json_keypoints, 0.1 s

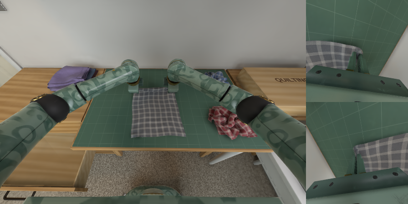R 641 -99 847, 42 0 -91, -91 0 -42, 3. L 639 97 845, 42 0 -91, 91 -1 42, 8. Base. Head 0 52. Camera 160 0 1323, 62 0 -78, 0 -100 0
{"right": {"points": [590.1, -98.7, 955.6, 651.3, -99.2, 851.7, 630.1, -99.1, 841.8]}, "left": {"points": [588.0, 97.0, 953.8, 651.3, 96.5, 850.9, 625.8, 96.7, 839.0]}, "base": [0.0, 0.0, 0.000], "head": [0.002, 0.901]}

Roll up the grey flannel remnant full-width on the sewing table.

{"right": {"points": [574.6, -99.8, 948.8, 647.9, -100.2, 853.0, 626.3, -100.1, 839.8]}, "left": {"points": [571.5, 97.0, 947.0, 644.8, 96.5, 851.2, 623.2, 96.7, 838.0]}, "base": [-0.1, 0.0, 0.000], "head": [0.002, 0.902]}
